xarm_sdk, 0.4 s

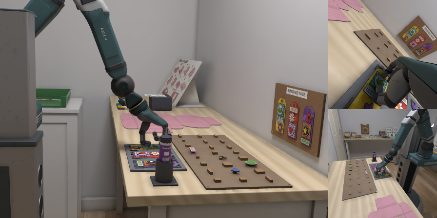R 75 -477 4, -4 0 -100, 6 -100 0, 14, tips 17 26 107, 17 67 108, 6 43 71. Base. Camera -1113 -300 343, 97 -17 -17, -16 -99 4
arm.set_servo_cartesian([75.3, -476.7, 3.6, 179.9, 2.3, 3.4])
arm.set_gripper_position(123)
arm.move_thumb(17.3, 26.5, 106.9)
arm.move_index(17.2, 67.4, 108.4)
arm.move_middle(6.4, 43.4, 71.3)
base.move(0.0, 0.0, 0.0)

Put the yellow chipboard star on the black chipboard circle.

arm.set_servo_cartesian([75.2, -476.7, 7.5, 179.9, 2.4, 3.3])
arm.set_gripper_position(126)
arm.move_index(17.3, 67.0, 107.4)
arm.move_middle(6.4, 43.4, 74.3)
